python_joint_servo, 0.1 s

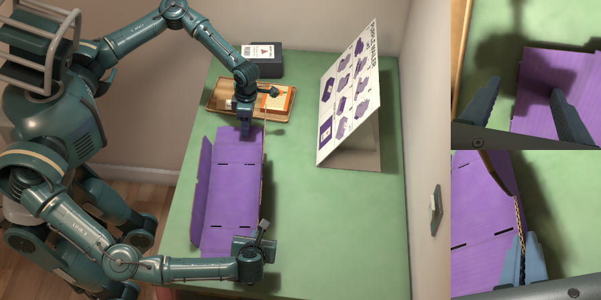R joints 66 28 -52 44 115 -85 -82, 605 -159 48, -3 84 -54, 100 0 -5, 2. L joints 111 40 -124 86 108 -72 37, 523 256 48, 0 0 -100, 0 -100 0, 58. Torso joints 352. Base. Camera 713 -1127 1391, -13 68 -72, 99 15 -3
right.servo_j([1.148, 0.496, -0.916, 0.776, 2.001, -1.483, -1.429])
right.gripper.move(0.002)
left.servo_j([1.930, 0.703, -2.162, 1.494, 1.887, -1.256, 0.653])
left.gripper.move(0.058)
torso.move(0.352)
base.move(0.000, 0.000, 0.000)

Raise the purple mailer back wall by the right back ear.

right.servo_j([1.162, 0.476, -0.918, 0.728, 2.007, -1.509, -1.402])
right.gripper.move(0.030)
